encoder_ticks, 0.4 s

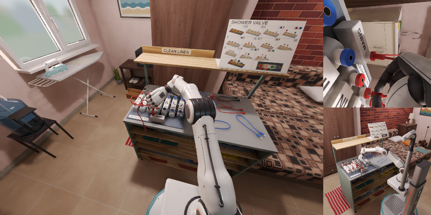R joints -19 53 56 19 113 145, 634 434 955, 14 76 -64, -98 18 -1, 0, tips 23 52 155, 26 79 158, 9 65 89, -15 62 79, -32 60 72. Torso joints 470. Base. Head 14 43. Camera 22 177 1541, 71 17 -69, 23 -97 0
1834,2653,2686,2265,3329,3695,0,23,52,155,26,79,158,9,65,89,-15,62,79,-32,60,72,470,0,0,2048,2202,2542

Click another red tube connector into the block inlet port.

1837,2653,2691,2263,3329,3691,0,27,74,143,30,57,144,9,64,88,-14,62,78,-31,60,72,470,0,0,2048,2202,2542
